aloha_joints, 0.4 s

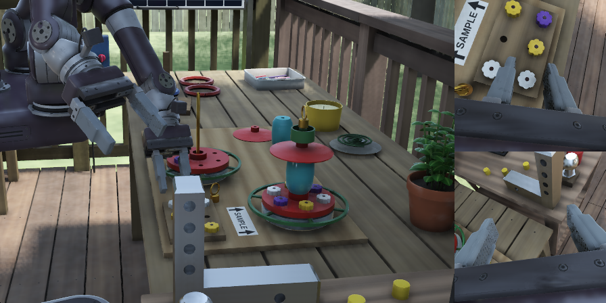R joints 101 -8 30 128 -58 -35 -147, 94 -591 260, 35 -76 -55, -92 -40 -3, 94. L joints -65 42 37 62 89 22 66, 240 -388 73, -8 -68 -73, -99 13 0, 39. Torso joints 636. Camera -167 -1448 557, 42 84 -34, 90 -43 2
[-1.131, 0.733, 0.648, 1.074, 1.554, 0.377, 1.155, 0.42, 1.758, -0.145, 0.524, 2.231, -1.007, -0.608, -2.565, 1.00, 0.636]

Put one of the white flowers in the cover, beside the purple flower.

[-1.126, 0.747, 0.659, 1.051, 1.568, 0.390, 1.136, 0.42, 1.757, -0.144, 0.524, 2.230, -1.008, -0.608, -2.564, 1.00, 0.636]
